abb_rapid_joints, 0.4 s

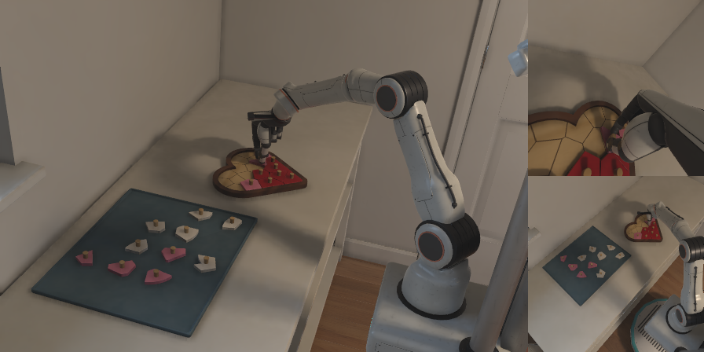R joints 34 31 87 -31 32 28, 658 -423 821, 2 1 -100, 61 -79 1, 0, tips 21 51 177, 23 81 179, 9 63 96, -14 59 85, -30 58 77. Torso joints 364. Base. Camera 159 1271 1775, 24 -83 -50, -95 -31 7
MoveAbsJ [33.9,30.6,87.5,-30.6,31.8,27.6], vmax, fine, tool0;
g_MoveTo 0.2;
Set_thumb [21.2,50.5,176.9];
Set_index [22.9,81.4,179.1];
Set_middle [9.2,62.6,96.1];
Set_ring [-14.4,59.1,85.2];
Set_little [-30.5,57.6,77.4];
Set_torso [364.5];
Set_base [0.0,0.0,0.0];

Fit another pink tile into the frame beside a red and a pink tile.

MoveAbsJ [34.0,30.6,87.5,-30.5,31.8,27.4], vmax, fine, tool0;
g_MoveTo 0.0;
Set_thumb [21.7,51.1,176.5];
Set_index [22.9,79.9,178.6];
Set_middle [9.2,62.6,96.2];
Set_ring [-14.6,58.9,84.5];
Set_little [-29.8,57.7,77.6];
Set_base [0.0,0.1,0.0];
